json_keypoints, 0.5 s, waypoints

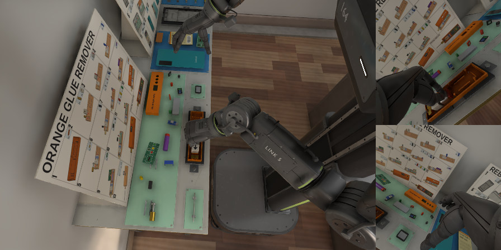R 376 -227 144, 0 21 -98, 100 0 0, 81, tips 13 -10 103, 18 89 104, 3 90 105, -11 90 102, -24 88 86. L 350 10 37, 0 0 -100, -100 1 0, 0, tips 11 -33 104, 16 -42 105, 6 -36 58, -9 -34 51, -18 -33 47. Base. Camera 369 298 687, 1 -45 -89, -100 -6 2
{"right": {"points": [375.8, -252.6, 261.4, 325.7, -227.2, 144.0, 426.3, -227.7, 144.1], "thumb": [12.6, -10.5, 103.3], "index": [17.7, 89.1, 104.2], "middle": [3.3, 89.7, 105.2], "ring": [-10.5, 90.0, 102.1], "little": [-23.7, 87.9, 85.7]}, "left": {"points": [349.2, 10.4, 156.9, 339.7, 10.3, 36.9, 359.7, 10.2, 36.9], "thumb": [10.9, -33.3, 104.1], "index": [15.7, -42.5, 105.4], "middle": [5.7, -36.5, 58.3], "ring": [-8.7, -34.1, 51.4], "little": [-17.7, -33.1, 46.8]}, "base": [0.0, 0.0, 0.000]}

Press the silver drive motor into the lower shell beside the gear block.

{"right": {"points": [375.3, -252.6, 261.3, 325.4, -227.3, 143.9, 426.0, -227.7, 144.1], "thumb": [12.5, -10.3, 103.3], "index": [17.8, 89.0, 104.3], "middle": [3.3, 89.6, 105.3], "ring": [-10.6, 89.9, 102.2], "little": [-23.7, 87.8, 85.8]}, "left": {"points": [348.4, 12.2, 151.0, 331.0, 12.2, 30.9, 366.6, 12.1, 31.0], "thumb": [11.8, -21.4, 104.1], "index": [11.5, -63.9, 104.4], "middle": [4.7, -36.4, 62.1], "ring": [-8.7, -34.2, 54.6], "little": [-17.9, -33.2, 49.3]}}
